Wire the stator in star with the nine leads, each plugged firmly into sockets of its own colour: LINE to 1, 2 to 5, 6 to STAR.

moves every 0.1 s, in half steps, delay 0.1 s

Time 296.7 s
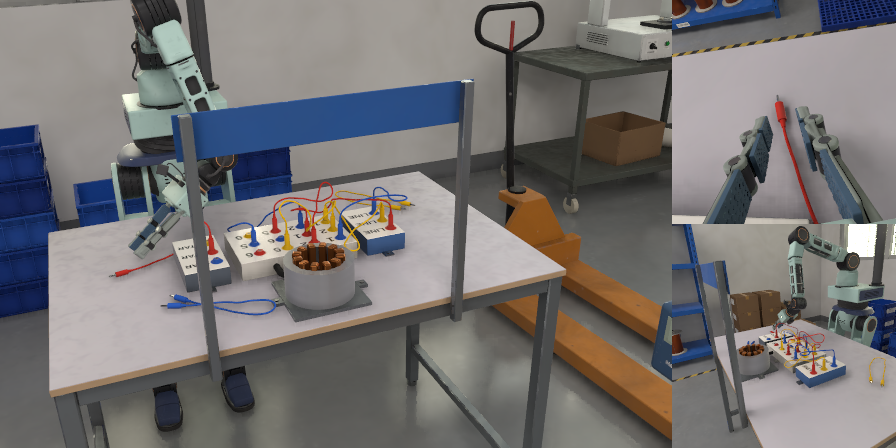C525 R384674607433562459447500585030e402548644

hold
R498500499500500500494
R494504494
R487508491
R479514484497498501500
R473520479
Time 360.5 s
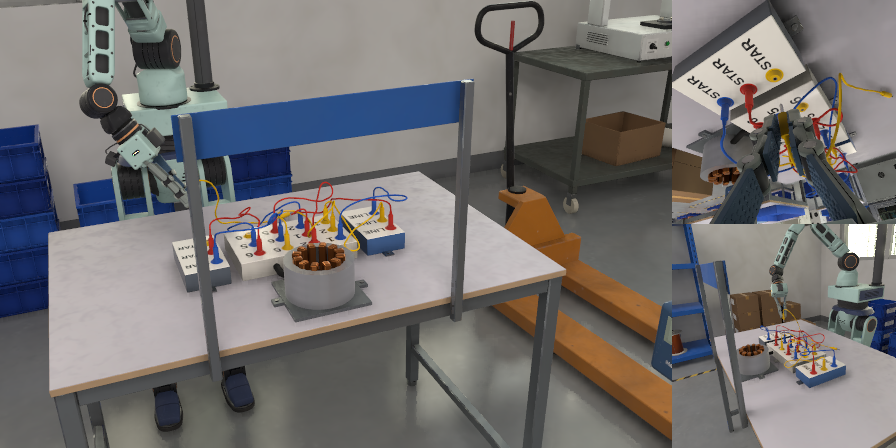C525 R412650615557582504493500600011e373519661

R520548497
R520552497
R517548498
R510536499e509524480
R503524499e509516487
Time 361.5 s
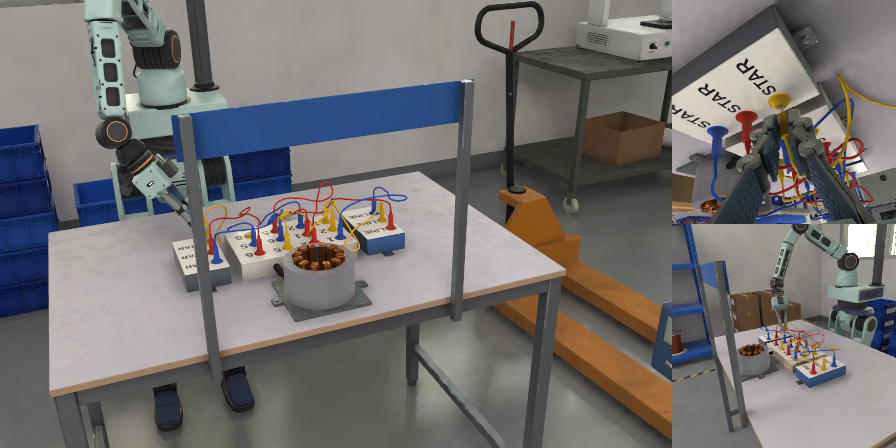C525 R417666614557582503493500600011e373530652

R500502500502500501500e501500498
hold
hold
hold
hold
R499508502
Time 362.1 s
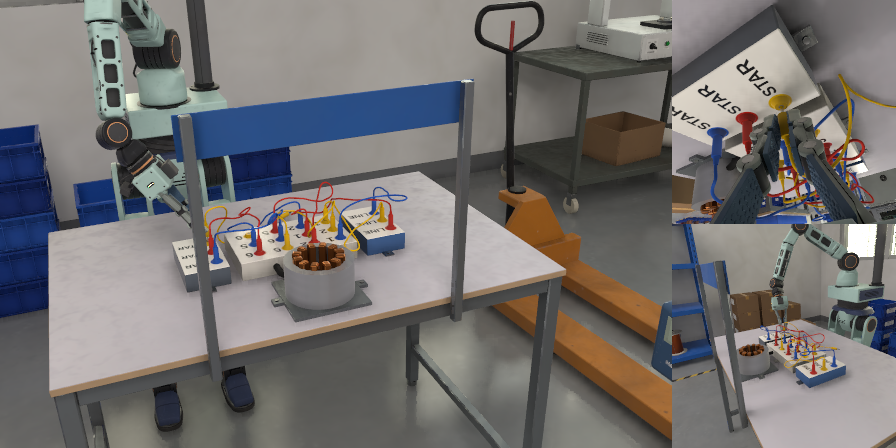C525 R417666614557582504493500600011e373530651

R499516502
R497522501
R497524501
R497524501
R497526501
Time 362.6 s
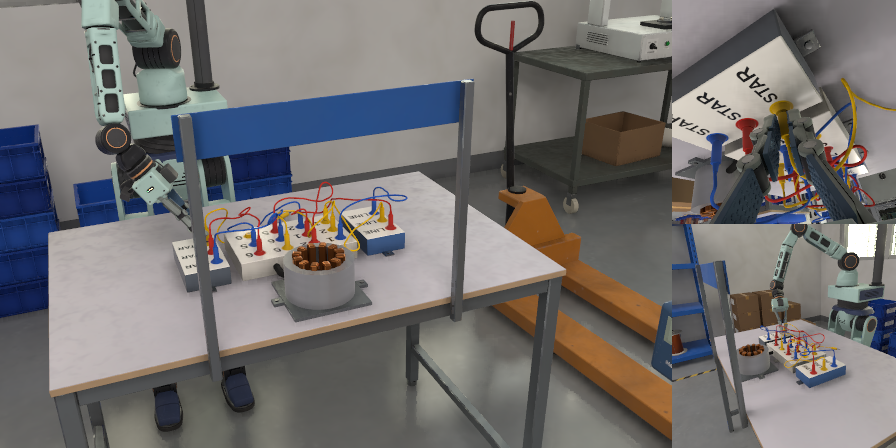C525 R417669614558581504493500600011e372533649

R497518501
R497514501
R499504502
R499496502
R499494502
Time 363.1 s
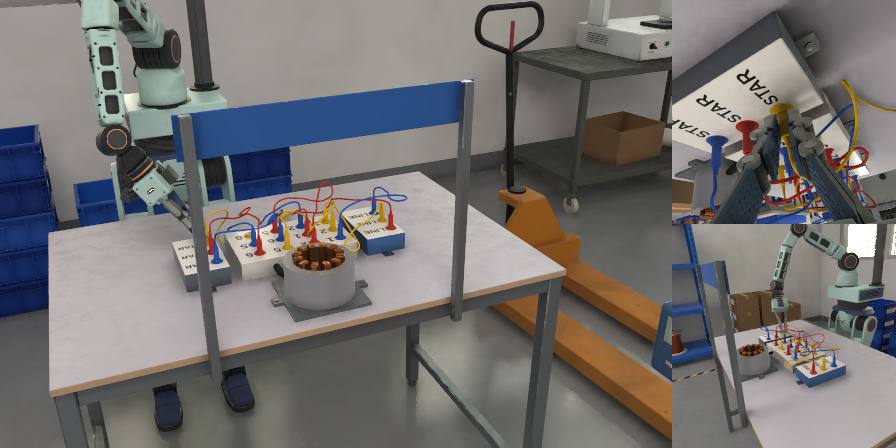C525 R417669614557582504493500600011e372532650

hold
R499494502
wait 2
R499496502
R499498502500500500510
R499498502500500500509
hold
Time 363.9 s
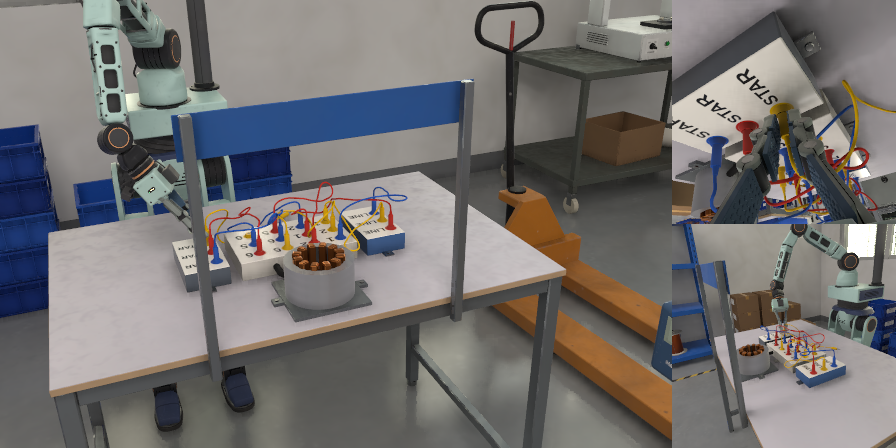C525 R417669615556582504494500600013e373532650

hold
R501500498500500500503
R496494500
R488484501
R476464498
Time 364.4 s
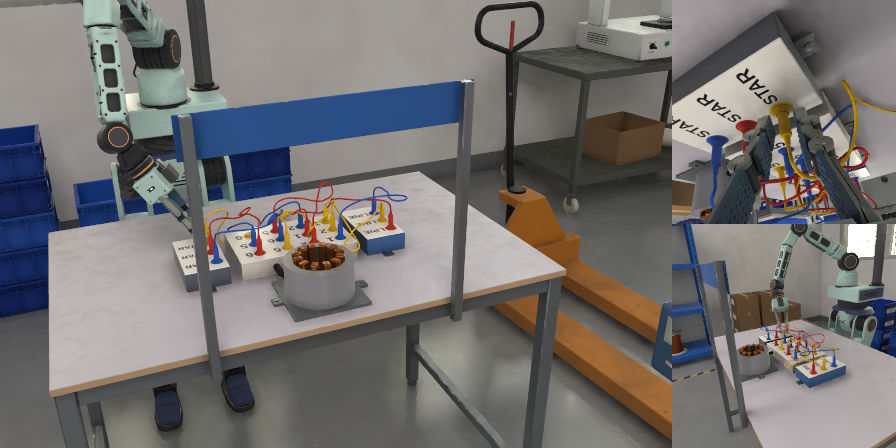C525 R416668615556582504494500600024e372531651

R465446497
R457430495
R455420499500500500506
R466420504500506504500e512442554
R483432514501514510500e528440563
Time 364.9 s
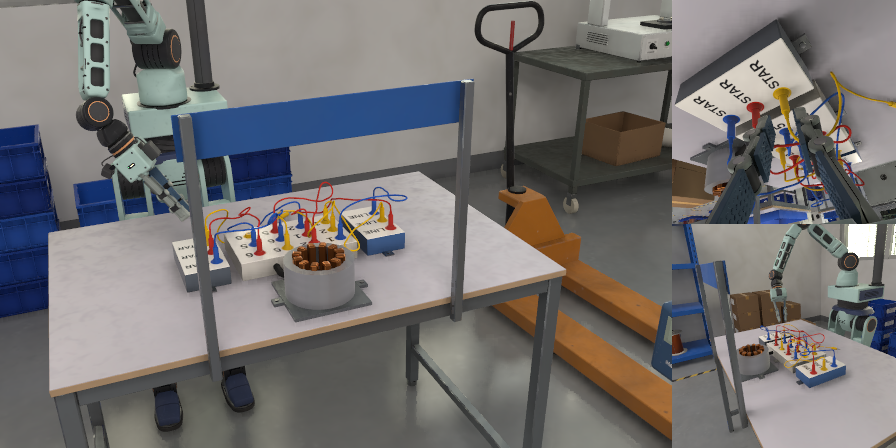C525 R406650614556583502495500600027e372517663

R507452524503526520500
R527476535504538527500
R539490541506542531500
R541498542509544530500
R541500538510544528500
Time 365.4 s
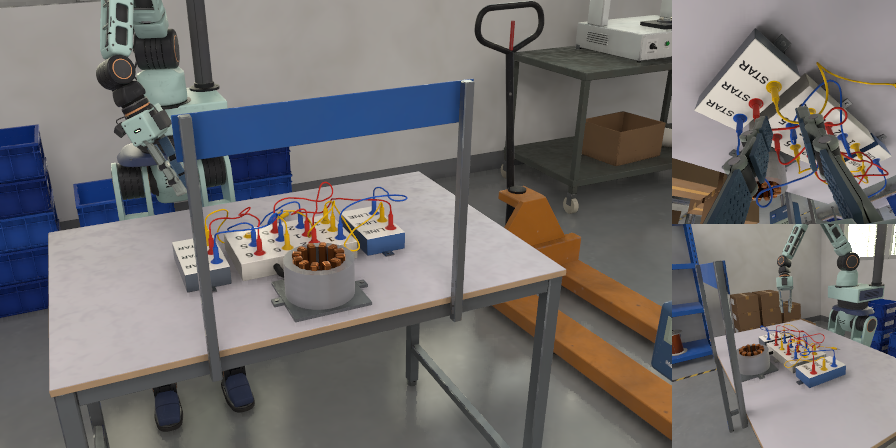C525 R410641621539592492522499598030e383505678

R542500536513542527500
R542498536515542526500
R544500537518546526500
R543500534519546524500
R543500534522544523500
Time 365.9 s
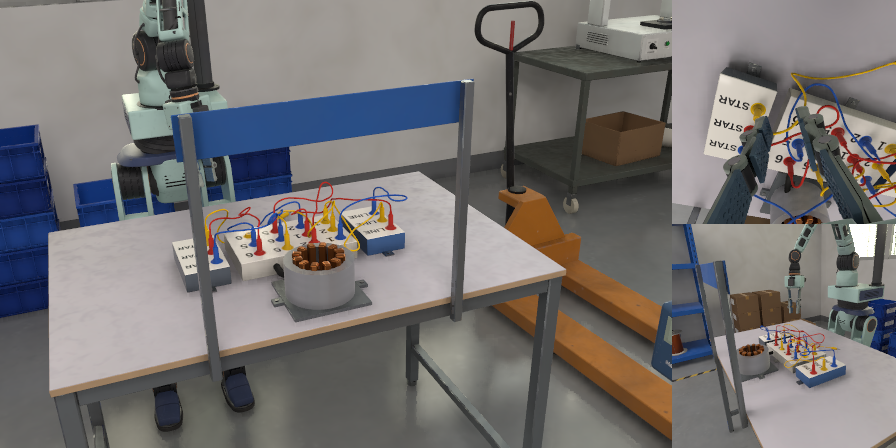C525 R423641633508600495563499578030e408504692

R542500536523546521500
R540502535524546519500e568534500
R539502532527546517500e560538489
R541502533529546513500e550540479
R538502534528544511500
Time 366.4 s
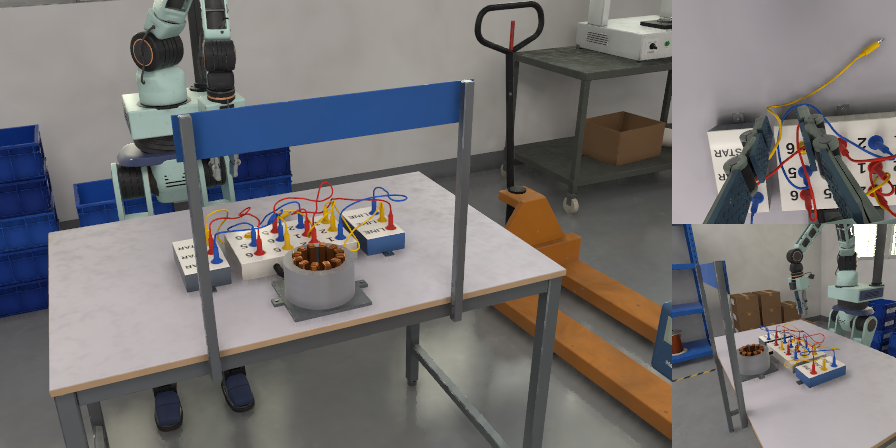C525 R434640642492598518590499544030e426513691

R537502533529544509500
R537502533531546505500
R535502532530546503500
R535502532530544498500
R536502535531544496500
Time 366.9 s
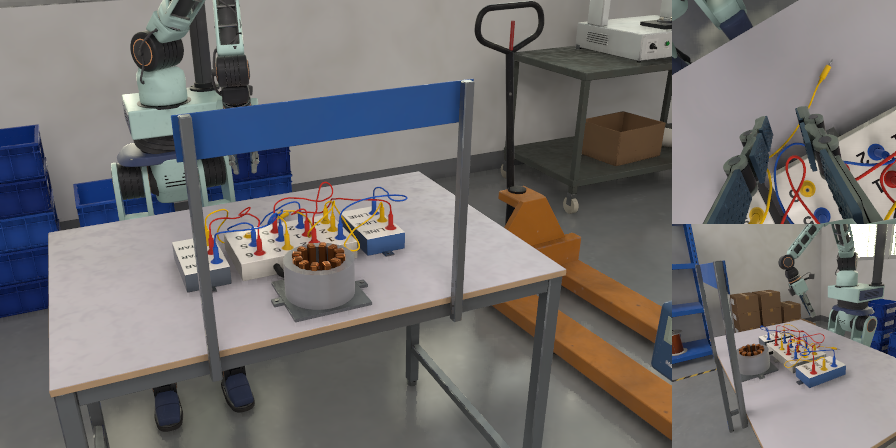C525 R444641651500588547600499502030e430522682

R534502534530546496500
R532504533529546493500
R529506534528544490500e490518467
R529512534529542488500e491520470
R524534527522534489500
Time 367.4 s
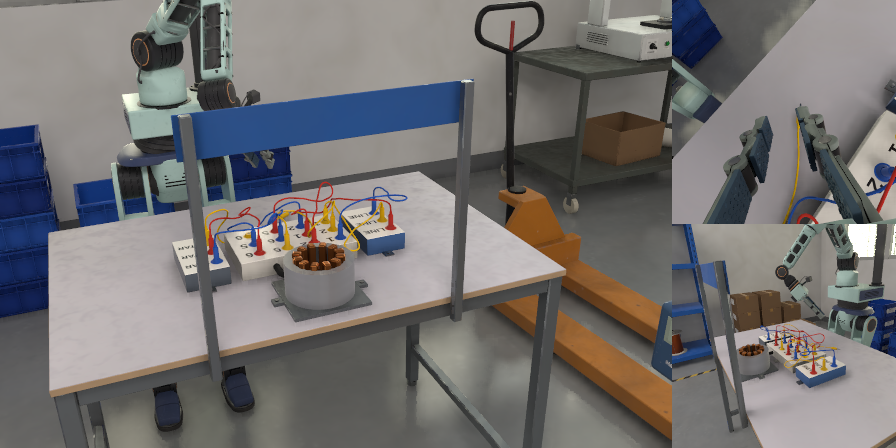C525 R453642661529571564592499460030e428527673

R516558520514524491500
R509584512507516495500
R505600507504508497500
R503598504503504499500e517578459
R501586503501504498500e516570470
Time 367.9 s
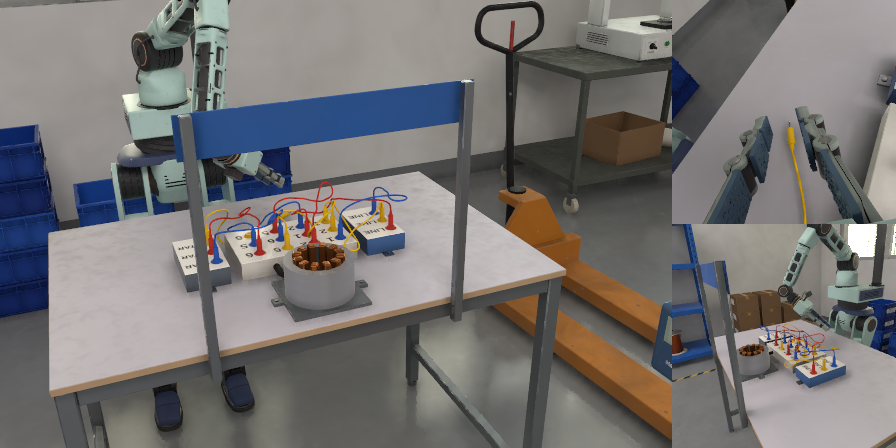C525 R456663665544562565583499445030e431545661

R501558503
R500536500
R499516497
hold
hold
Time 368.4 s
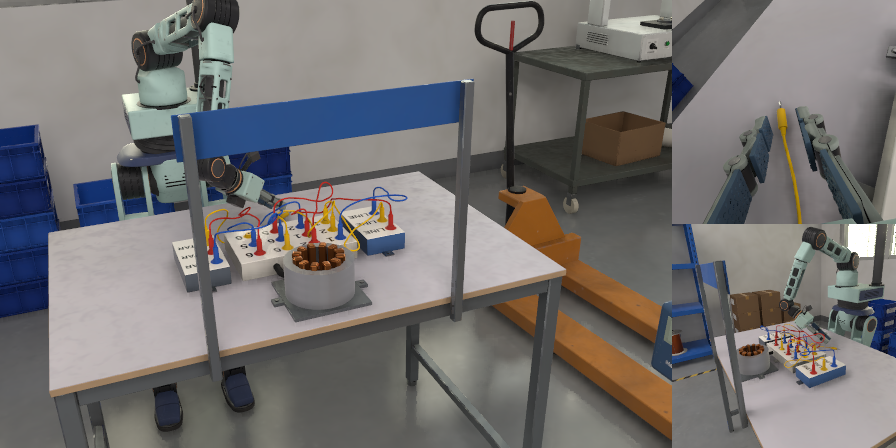C525 R457675665545561565583499444030e432553658

hold
R504506509501502503494
R508512518501504503500
R513520527501506503500
R514526533499506502500
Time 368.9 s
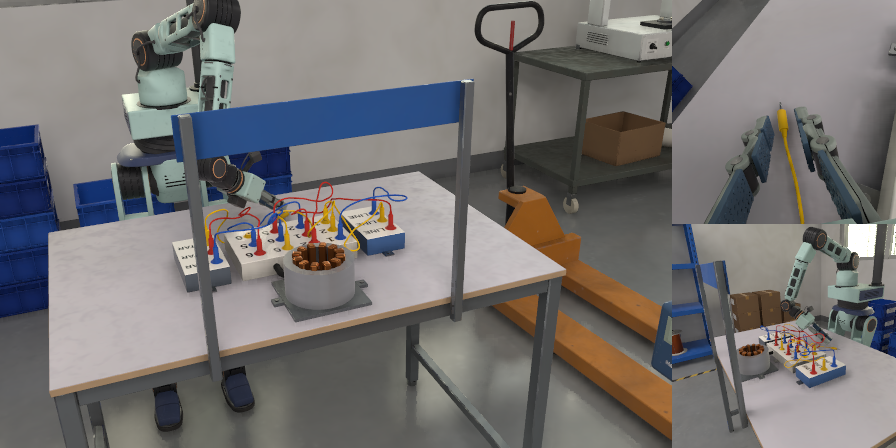C525 R458676668546562564581500442024e433553659

R511526526500504500500
R508522515500502500500
R503516506
R502512501
hold
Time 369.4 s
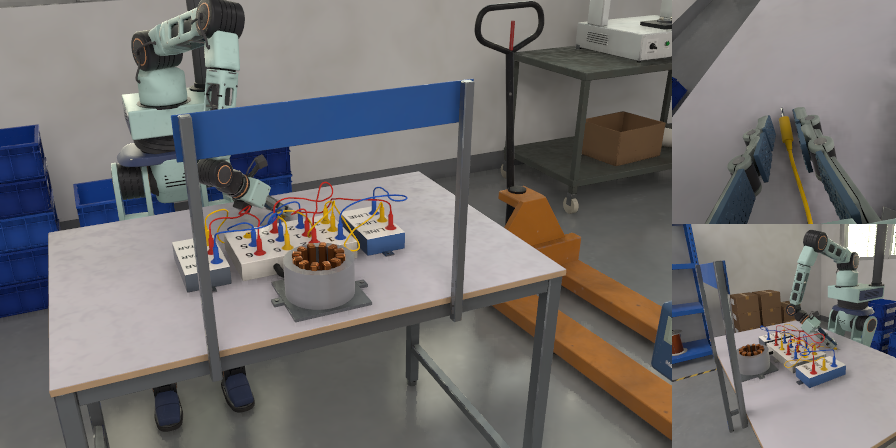C525 R460682673547562563580500440024e434557658

R498502499
R498500499500502500476
hold
hold
hold
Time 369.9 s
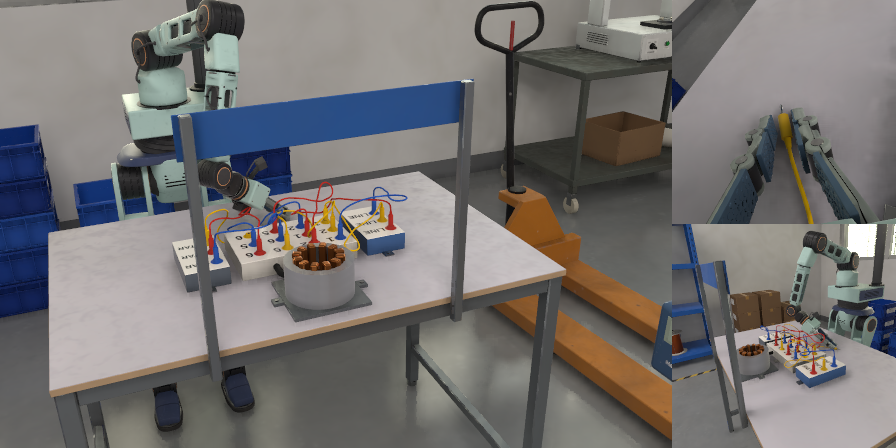C525 R460683673548562563579500439012e434557658

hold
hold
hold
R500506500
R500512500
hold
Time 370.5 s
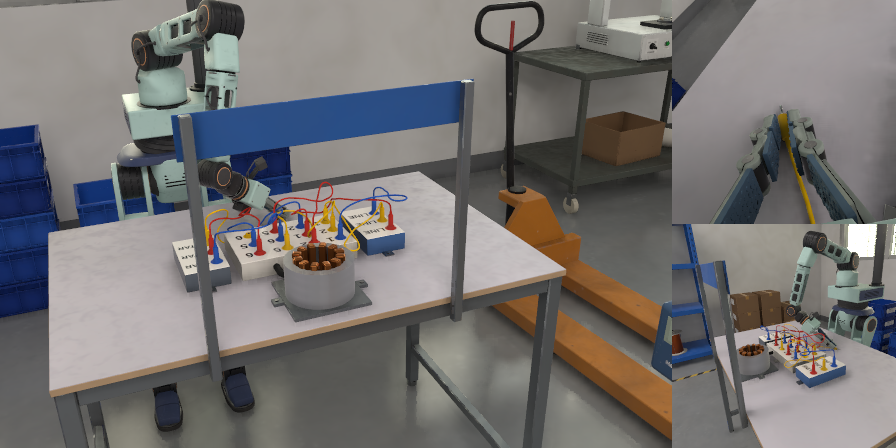C525 R460683673548561563579500439011e434558658

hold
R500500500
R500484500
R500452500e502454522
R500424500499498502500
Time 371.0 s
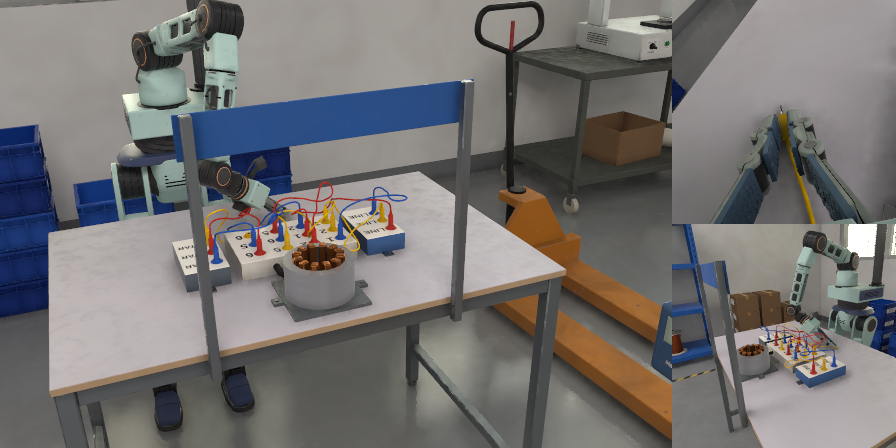C525 R460682673548562563579500439011e434556658

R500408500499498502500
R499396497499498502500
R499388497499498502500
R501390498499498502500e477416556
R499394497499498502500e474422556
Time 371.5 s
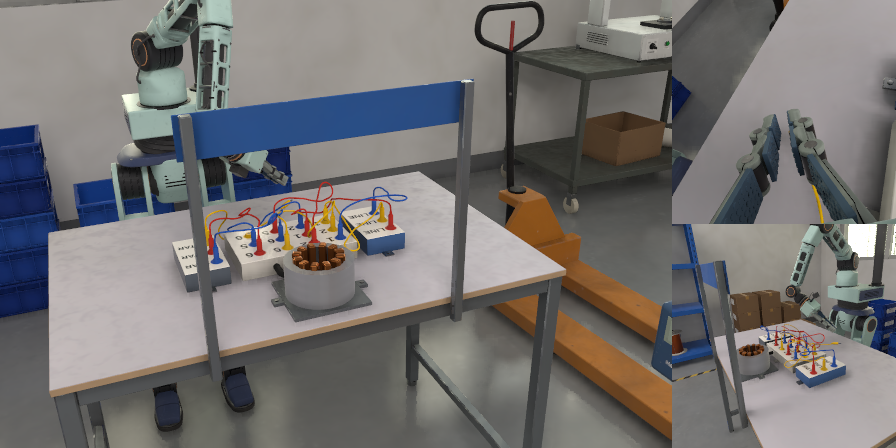C525 R460653672546565561580500439003e428528673

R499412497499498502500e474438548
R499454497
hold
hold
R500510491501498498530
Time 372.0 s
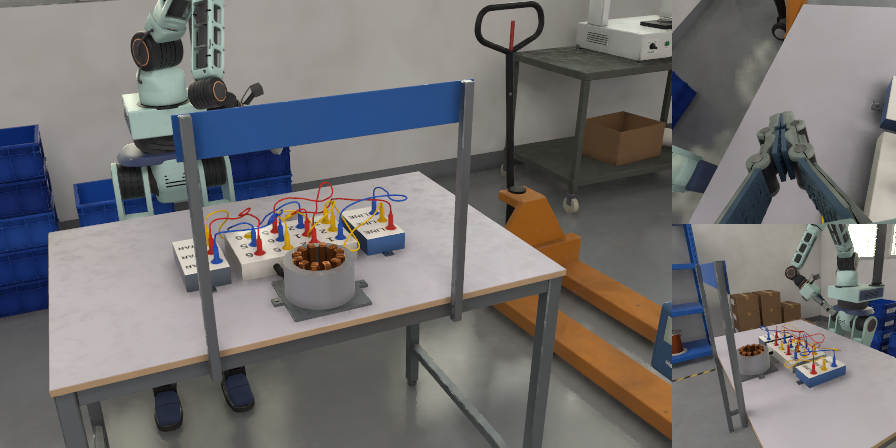C525 R460638672545566561580500440000e425520679

R503520481502498496500
R505544473505498496500
R504568472506496497500
R502590479504498497500
R502600492501500498500e523582453
